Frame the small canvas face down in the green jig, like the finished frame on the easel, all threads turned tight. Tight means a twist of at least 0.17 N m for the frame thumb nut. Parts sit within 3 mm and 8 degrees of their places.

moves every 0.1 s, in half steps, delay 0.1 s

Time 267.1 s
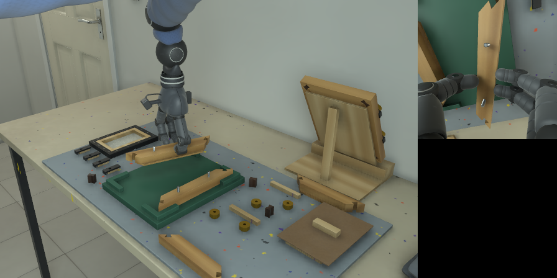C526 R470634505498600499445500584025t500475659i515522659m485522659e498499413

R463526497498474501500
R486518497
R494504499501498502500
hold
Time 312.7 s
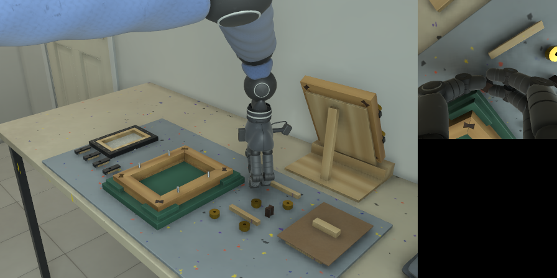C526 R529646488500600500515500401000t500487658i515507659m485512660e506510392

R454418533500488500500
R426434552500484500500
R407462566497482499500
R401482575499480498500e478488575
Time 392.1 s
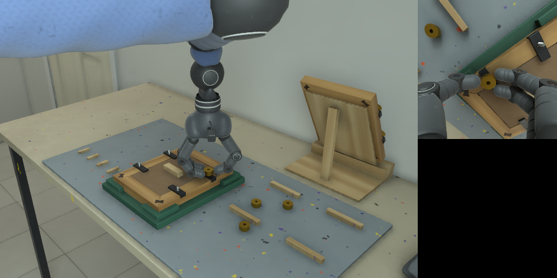C526 R498639482500600500401500485022t500477659i515521660m485522660e508514381

R497496502500400500500
R496498500500400500500e496478512
R496496500500400500500
R497494502500400500500
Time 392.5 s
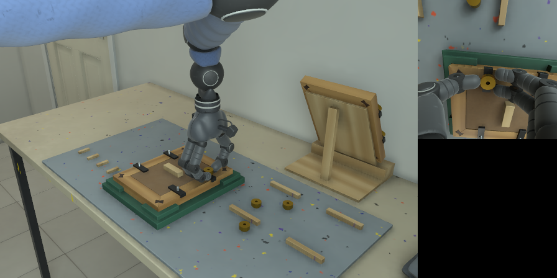C526 R498639482500600500444500417022t500477659i515521660m485522660e507507384

R496496500499400498500e495476515
R497496502499400498500
R496498500500400500500
R496498500500400500500e495476510
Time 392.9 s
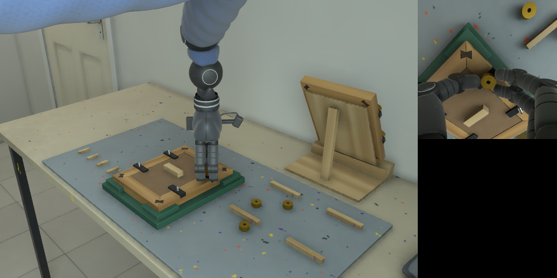C526 R498639483500600500514500401022t500477659i515521660m485522660e506502387

R496496498500400500500
R496496500500400500500
R497496499500400500500e492476514
R496498498500400500500
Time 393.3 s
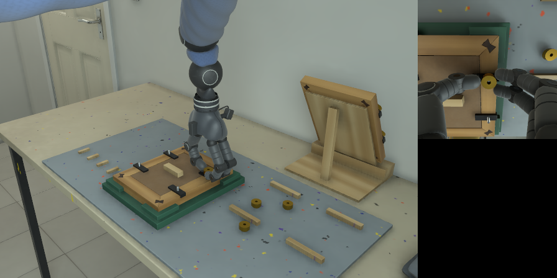C526 R498639482500600500571500429022t500477659i515521660m485522660e505497388

R496496500500400500500
R496496500499426498500
R497496499500466500500
R498498497500492500500
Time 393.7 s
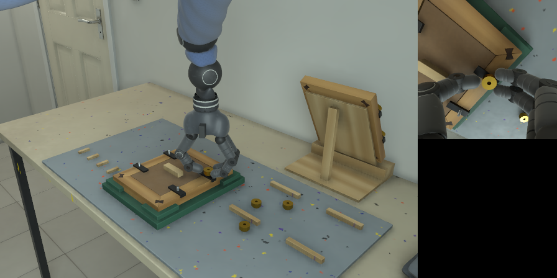C526 R497639483501600500598499482022t500477659i515521660m485522660e503491392

R499498498
Rt500501500i500499500
R497496502500502500500t500506500i500495500m500495500
R496498500500506500500
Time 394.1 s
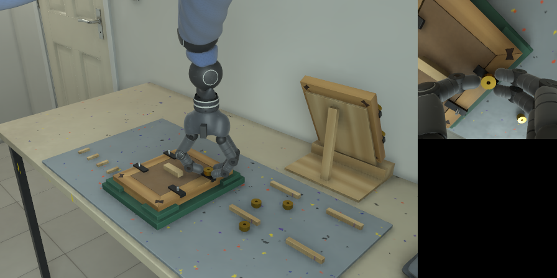C526 R498639482500600500599500483019t500479659i515520660m485521660e503491391

R497498499500510500500t500501500i500495500e506522491
R499498498500514500500i500499500m500499500e511536487
R500498500500520500500t500501498i500499499m500499499
R498498501500530500500t500504497i500498498m500498498
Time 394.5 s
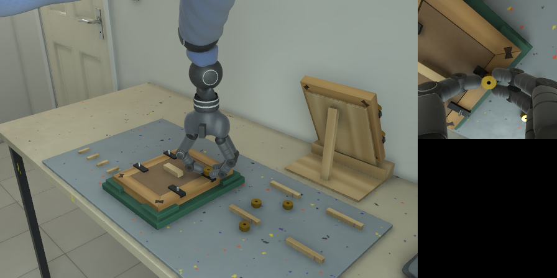C526 R498639482500600500596500473016t500479659i515517660m485518660e504495389

R497498502500550500500t500504498i500499499m500498499
R498496501500574500500i500498500
R498496501500592500500i500498499
R500496500502598499500t500504499i500497499m500497499
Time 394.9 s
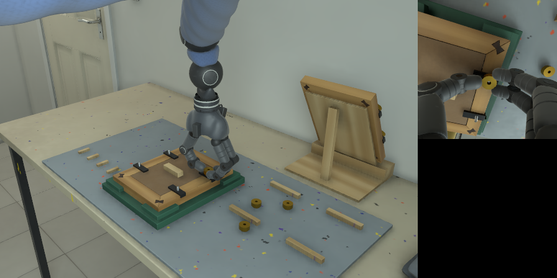C526 R498639483500600500571500430015t500480658i515517660m485518660e506500387

R500496500502600499500t500504498e505528492
R497498499500600500500
R497496499500600500500t500505498i500497499m500496499
R499498498500596500500
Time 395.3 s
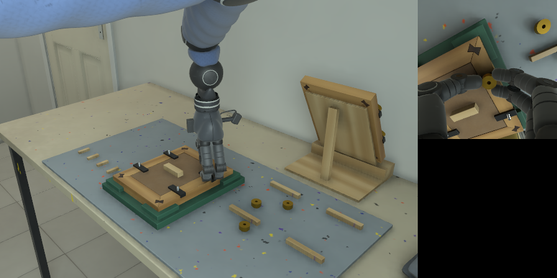C526 R498639483500600500506500400014t500481658i515516660m485517660e507506384

R499498498500590500500e502512499
R497496499500590500500
R497496499500596500500
R498498497500600500500e504528491
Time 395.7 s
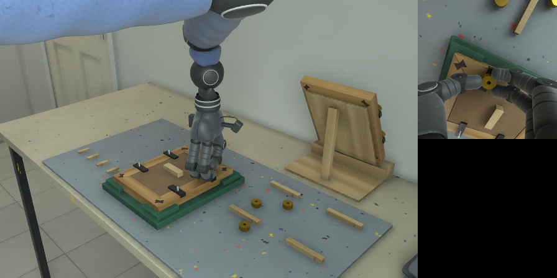C526 R498639483500600500450500414014t500481658i515516660m485517660e507508384

R498498497500600500500
R496498498500600500500
R496498498502600499500e504526488
R496498498502600499500
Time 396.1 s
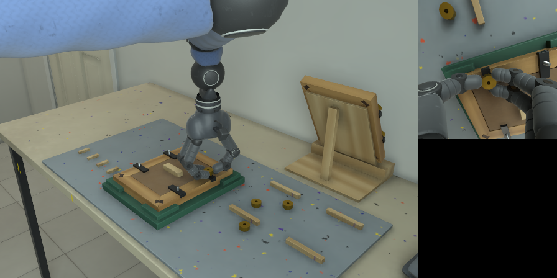C526 R499639482500600500402500479013t500481658i515516660m485517660e508514381

R496498498500600500500
R494498499500600500500e501526497
R494498499500600500500
R494498499500602500500
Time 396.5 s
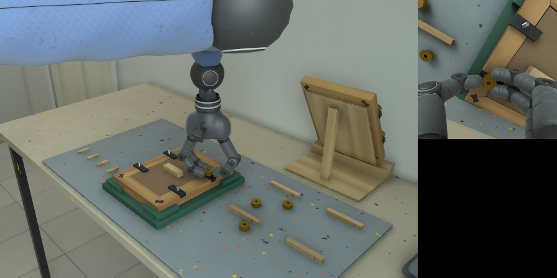C526 R498639482500600500413500550013t500481658i515516660m485517660e509519380

R494498499500602500500e502524496
R496498500500600500500
R496496500502600499500
R497498499502600499500e501522494
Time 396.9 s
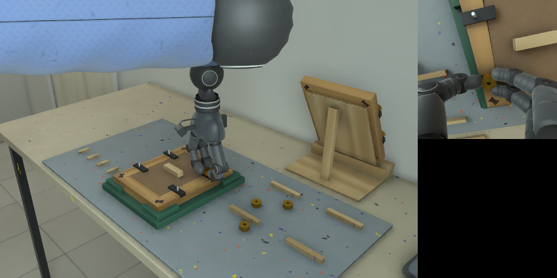C526 R498639482500600500470500595013t500481658i515516660m485517660e509524378

R496498500500600500500
R496496500500600500500
R497498502500600500500e499524498
R497498502500600500500
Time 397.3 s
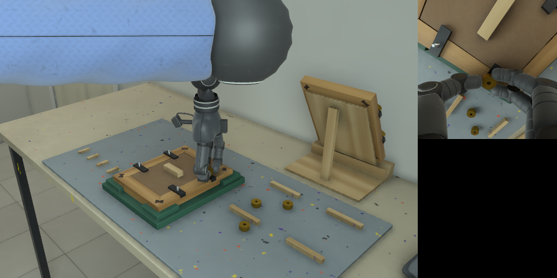C526 R498639482500600500541500591013t500481658i515516660m485517660e509528378

R497496502500596500500e499518498
R497498499500564500500
R497498499500526500500
Rt500503499m500497498
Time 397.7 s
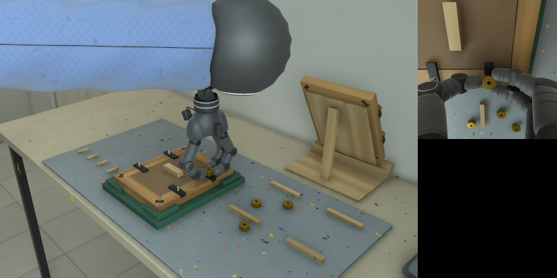C526 R498639482500600500578500562013t500481658i515516660m485517660e509530378

Ri500498499
Rt500502499m500498499
R497496499500494500500t500501500i500499500m500499500e500494500
R497496499500488500500t500499500i500501500m500501500e500482504
R497496499500474500500t500498500i500502500m500502500
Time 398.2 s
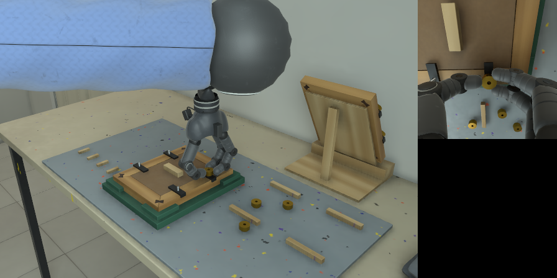C526 R498639482500600500577500563014t500480659i515516660m485518660e509529378

R497496499502458499500t500497500i500503500m500503500
R497498499502436499500m500503500e501490497
R499496498499418498500
R500494500499406498500
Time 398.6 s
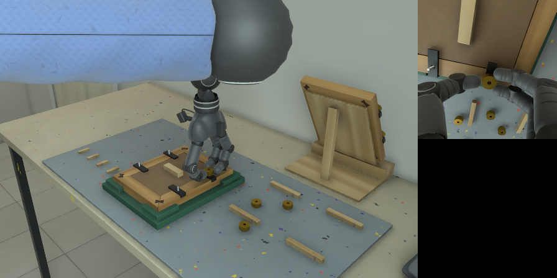C526 R498639482500600501555499584020t500478659i515520660m485521660e509526378

R498494501500400500500e502482503
R497496499500400500500i500502500
R499496498499400498500
R500496500499400498500e498484508
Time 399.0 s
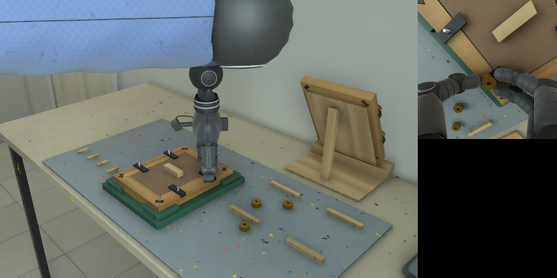C526 R498639482500600500478500598022t500477659i515521661m485522660e509521378

R498498501498400501500
R498496501498400501500e500480507
R499496503500400500500
R498498501499400498500e497478514
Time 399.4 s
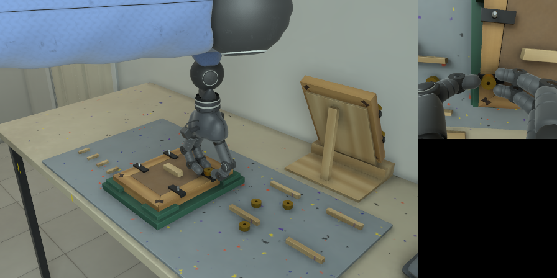C526 R498638482500600500418500557022t500477659i515522661m485522660e508516380

R497500499499400498500
R498494504500400500500
R497494502500400500500e498478508
R497496502500400500500
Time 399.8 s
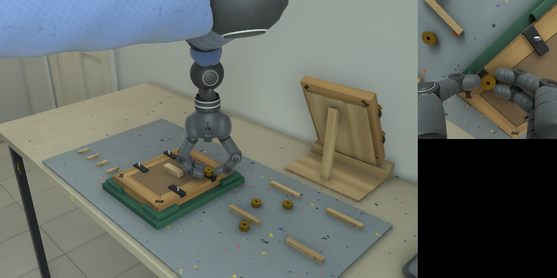C526 R498639482500600500400500497022t500477659i515522661m485522660e508513382

R498496501500400500500e496476512
R497498499499400498500
R497496502500400500500
R494496501500400500500e496478512
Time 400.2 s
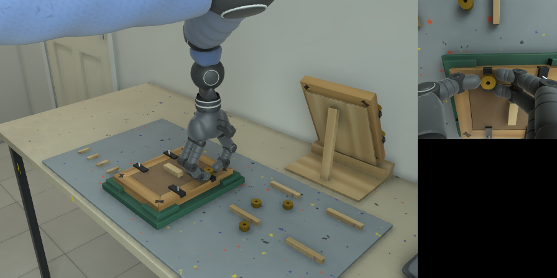C526 R499639482500600500428500430022t500477659i515522661m485522660e507507384

R497496502500400500500
R496496500499400498500e493472516
R496498500500400500500
R496496500500400500500
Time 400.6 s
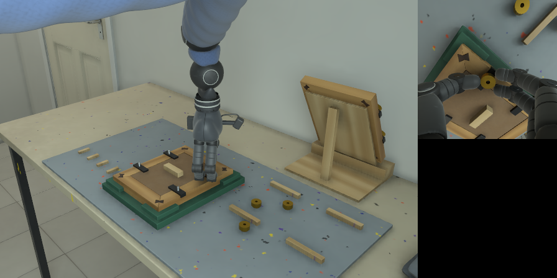C526 R498639483500600500494500400022t500477659i515522661m485522660e506501387

R497496499500400500500e492472514
R497496499500400500500
R496496500500400500500
R496498500500400500500
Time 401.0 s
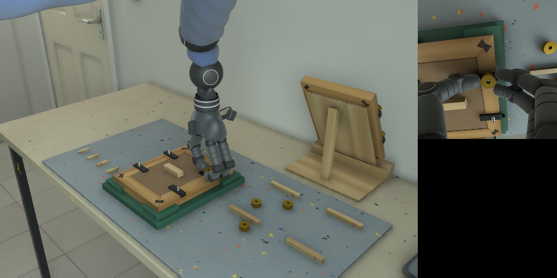C526 R498639483500600500569500428022t500477659i515522661m485522660e504493390

R496498498499400498500e490472518
R496496498500422500500
R496496500500462500500
R497498499500490500500
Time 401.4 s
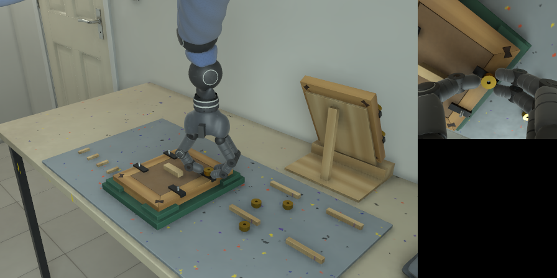C526 R498639482500600500598500479022t500477659i515522661m485522660e502489393

hold
hold
R498496501500504500500t500506500i500494500m500495500
R498496501502508499500e508524490
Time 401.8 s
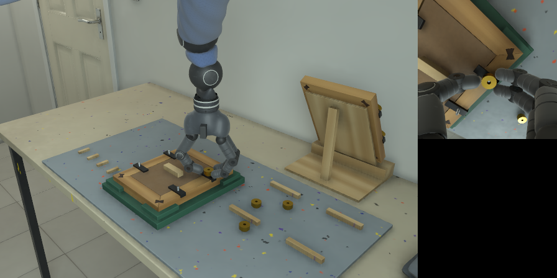C526 R498639482500600500599500483022t500477659i515522661m485522660e502489393

R497496499502512499500i500494500m500495500e511532484
R499498498500516500500t500499499i500499499m500499499e511532487
R499498498500524500500t500501498i500498498m500498499
R498498501500536500500t500503497i500497498m500497498
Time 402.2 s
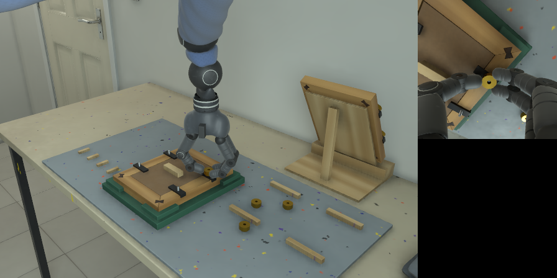C526 R498639482500600500596500473016t500479659i515517661m485518660e504494390

R498498501500560500500i500498499m500498499
R498496501500584500500t500504498i500498499m500498499
R498496501500596500500
R500498500500598500500t500505498i500497499m500497499e506530491
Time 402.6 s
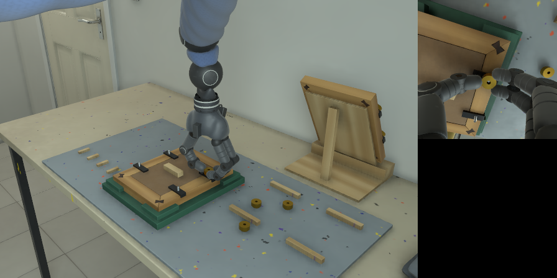C526 R498639483500600500578500438015t500480658i515517660m485517660e505497388

R500496500500600500500i500496499
R498496501500600500500
R497498499500600500500
R499498498502600499500i500497498e505530490
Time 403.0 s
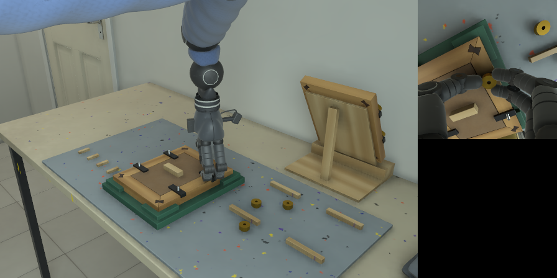C526 R498639483500600500508500400014t500480658i515516660m485517660e507505385

R499498498502598499500e504518491
R499496498500594500500e502512496
R497496499500590500500
R497498499500592500500e503520493
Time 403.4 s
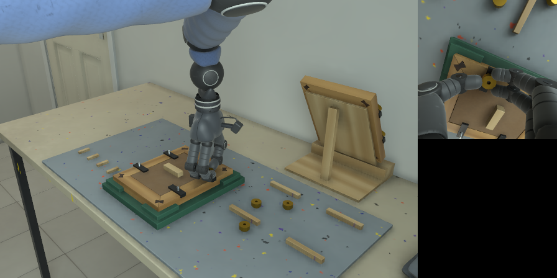C526 R499639483500600500448500415014t500480658i515516660m485517660e507507384

R498498497500598500500
R498496497500600500500
R496498498502600499500e504528491
R496498498502600499500
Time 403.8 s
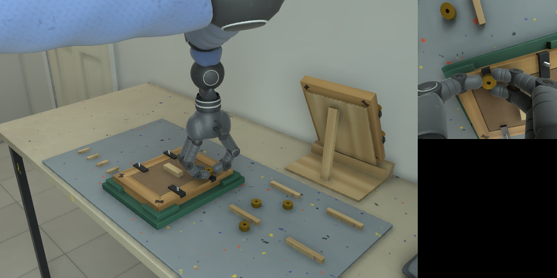C526 R499639482500600500403500478014t500480658i515516660m485517660e508513381

R496496498500600500500
R496498498501600502500e502528492
R497496499500600500500
R496496500500600500500
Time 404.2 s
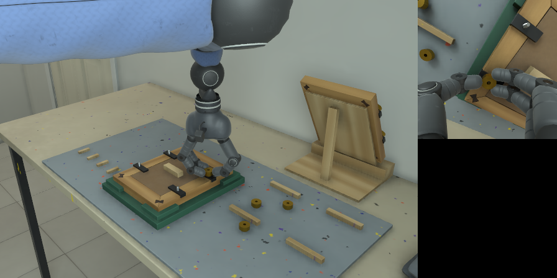C526 R499639482500600500413500549014t500481658i515516660m485517660e508518380

R496498500500600500500e502522496
R497498499502600499500
R496498500502600499500
R496496500500600500500e500524496
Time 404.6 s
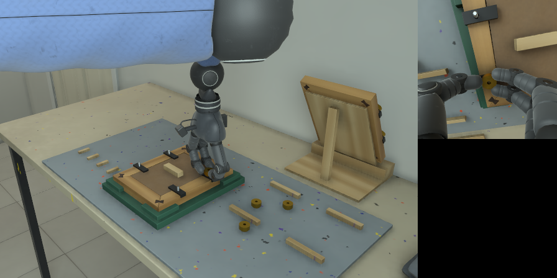C526 R498639482501600500459500591014t500481658i515516660m485517660e509521379

R496496500500602500500
R496498500500602500500e500520500
R496498500500600500500i500497499m500496498
R496496500500600500500
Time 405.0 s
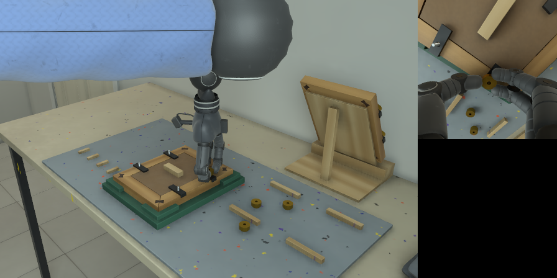C526 R498639482501600500532500595013t500481658i515516659m485518660e509526378

R497496499502584499500e500520496
R497496499502548499500
R497496499
Rt500503498i500498499
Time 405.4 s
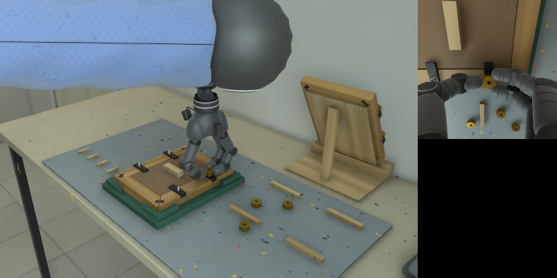C526 R498639482501600500579499562013t500481658i515516660m485517660e509529377

Rt500502499m500497498
R497496499500498500500i500499500m500498499
R497496499500492500500t500501500m500499500e500488504
R497496499500482500500t500499500i500501500m500501500e500480504
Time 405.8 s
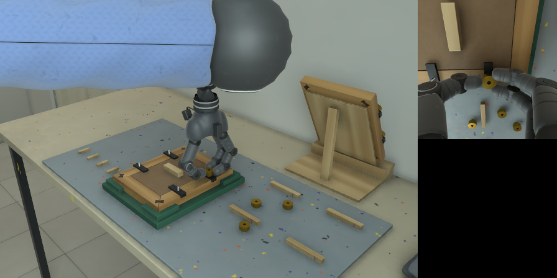C526 R498639482501600500577499564014t500480658i515517660m485518660e509528378

R497496499500468500500t500497500i500502500m500503500
R497498499500450500500t500497500i500503500m500504500
R499498498500428500500e501490502
R499496498500412500500t500499500
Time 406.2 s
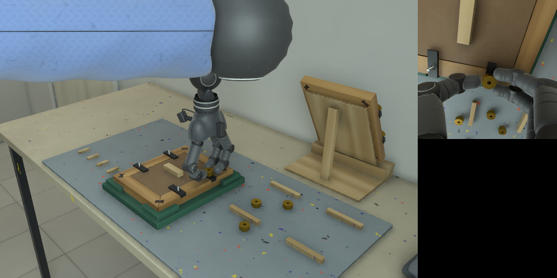C526 R498639482500600500549500587021t500477659i515520660m485521660e509525378

R500494500500404500500i500501499e500478504
R498494501499400498500
R498494501499400498500i500501500
R497500499499400498500
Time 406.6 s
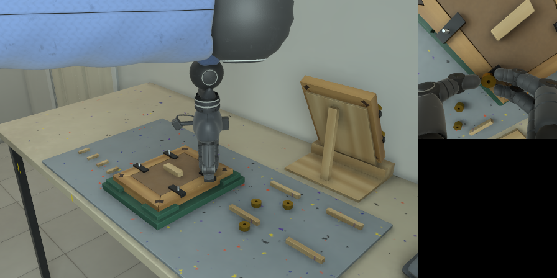C526 R498639482501600500480500598022t500477659i515521660m485522660e509520379

R500496500500400500500e499482503
R500498500500400500500
R499494503499400498500
R497494502499400498500e497476511
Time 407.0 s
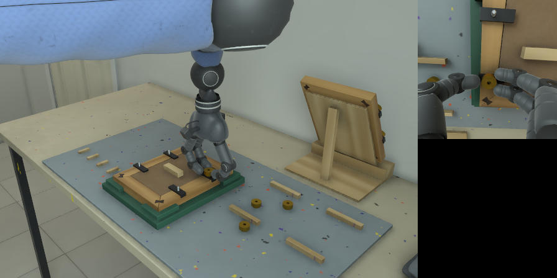C526 R499639482500600500419500559022t500477659i515521660m485522660e508516380

R497496502499400498500
R497498502500400500500
R498496501498400501500e497482511
R498498501499400498500
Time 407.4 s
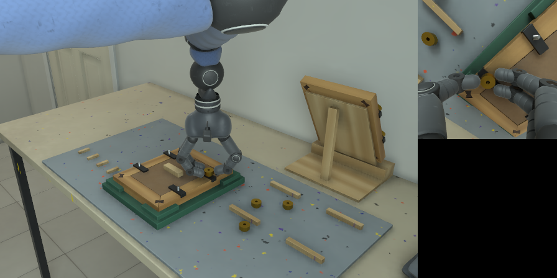C526 R499639482500600500401500490022t500477659i515521660m485522660e508511382

R498496501499400498500e496474512
R496496500500400500500
R497494502500400500500
R497496502500400500500e495478515
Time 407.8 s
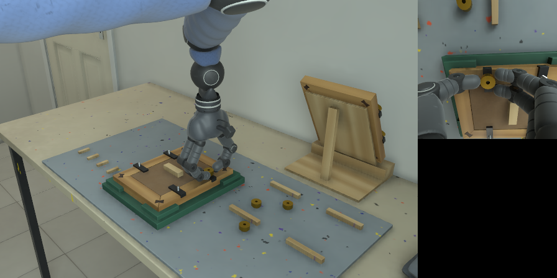C526 R499639482500600500427500432022t500477659i515521660m485522660e507507384

R497498502499400498500
R497498502499400498500e493472516
R496498500500400500500
R496496500500400500500
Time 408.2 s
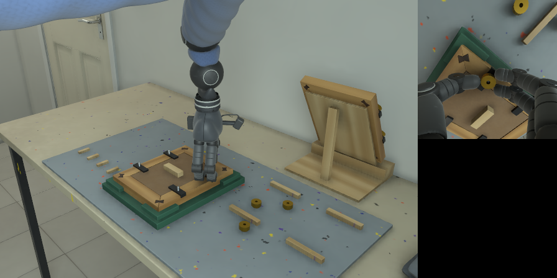C526 R498639483500600500501500400022t500477659i515521660m485522660e505499387

R496496500500400500500e492472514
R496496500500400500500
R496496500499400498500
R494496499499400498500
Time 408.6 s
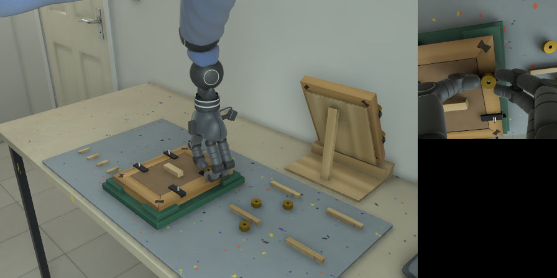C526 R498639483500600500561500421022t500477659i515521660m485522660e504494390

R496496498500398500500e488468519
R498496497500404500500
R497496499500438500500
hold
